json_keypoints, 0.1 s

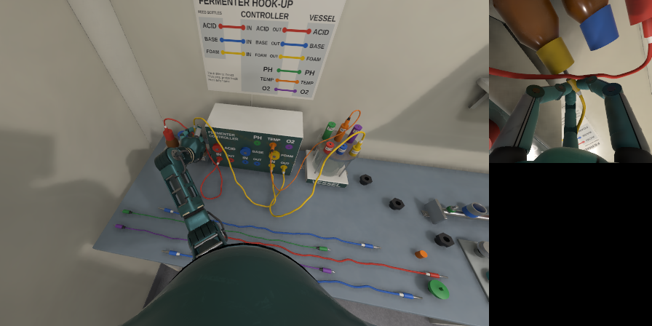R 689 192 171, 100 0 -8, 7 50 86, 5, tips 0 -6 149, 17 10 152, -6 3 149. Base. Camera 105 -1 695, 61 -1 -79, -1 -100 0
{"arm": {"points": [569.4, 192.0, 180.5, 688.2, 185.3, 160.5, 689.9, 198.0, 182.2], "thumb": [0.0, -6.2, 148.9], "index": [17.2, 9.9, 151.8], "middle": [-5.7, 3.3, 148.9]}, "base": [0.0, 0.0, 0.000]}

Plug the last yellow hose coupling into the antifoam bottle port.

{"arm": {"points": [569.4, 192.0, 172.7, 687.7, 182.6, 147.3, 690.3, 200.8, 178.4], "thumb": [0.0, 11.3, 137.1], "index": [-14.1, -8.0, 129.4], "middle": [18.3, -10.7, 128.9]}, "base": [0.2, 0.0, 0.000]}
